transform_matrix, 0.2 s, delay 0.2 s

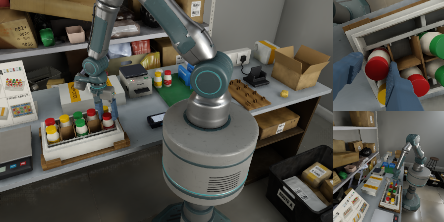R 289 380 118, 1 2 -100, 43 90 2, 47. Base. Camera -651 340 790, 79 -21 -58, -25 -97 1
matrix: -0.903 0.429 0.008 0.289 0.429 0.903 0.024 0.380 0.003 0.025 -1.000 0.118; gripper: 0.047
base: 0.000 0.000 0.000

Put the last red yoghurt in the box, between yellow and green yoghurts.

matrix: -0.903 0.429 0.008 0.289 0.429 0.903 0.023 0.380 0.003 0.024 -1.000 0.125; gripper: 0.045
